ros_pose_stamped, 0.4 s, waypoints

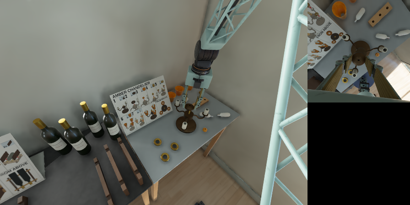R 669 175 217, -1 1 -100, 0 -100 -1, 56. Base. Camera 59 233 780, 69 20 -69, 28 -96 0
pose: {position: {x: 0.6693, y: 0.1746, z: 0.2169}, orientation: {x: -1.000, y: -0.002, z: 0.007, w: 0.007}}
gripper: {position: 0.0556}
base: {forward: 0.0000, left: 0.0000, turn_left: 0.000}

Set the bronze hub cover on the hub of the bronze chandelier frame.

pose: {position: {x: 0.6765, y: 0.1643, z: 0.2109}, orientation: {x: -1.000, y: 0.000, z: 0.000, w: 0.000}}
gripper: {position: 0.0542}
base: {forward: -0.0002, left: 0.0003, turn_left: 0.000}
